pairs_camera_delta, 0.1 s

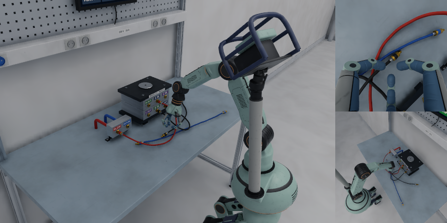R 9 91 1715, -26 91 33, -89 -36 27, 27, tips 0 -22 133, 18 11 133, -18 11 132. Base. Camera 1009, 4 -86 -51

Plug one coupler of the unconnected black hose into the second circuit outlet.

position x=-4 y=+9 z=+4 grip=+1 thumb thumb_x=+0 thumb_y=+0 thumb_z=+0 index index_x=+1 index_y=+0 index_z=+0 middle middle_x=+0 middle_y=+0 middle_z=+0 | base forward=+0 left=+0 turn_left=+0.0
